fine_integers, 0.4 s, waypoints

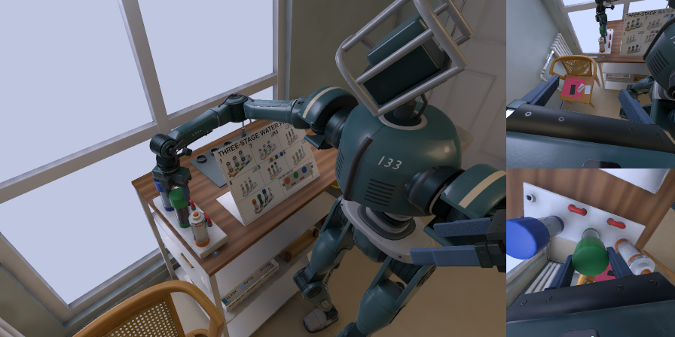R 494 -407 174, 0 -1 -100, -67 74 0, 58. L 261 248 515, 42 -68 -60, -90 -22 -38, 110. Base. Camera 602 356 882, -36 -68 -64, -87 50 -4
49358,-40729,17373,11278,-29280,98,5850,26075,24836,51518,19001,-18010,12680,11000,0,0,0

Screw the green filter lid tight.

49353,-40741,17374,9410,-29916,86,7573,26067,24847,51507,19002,-18009,12678,11000,10,1,3
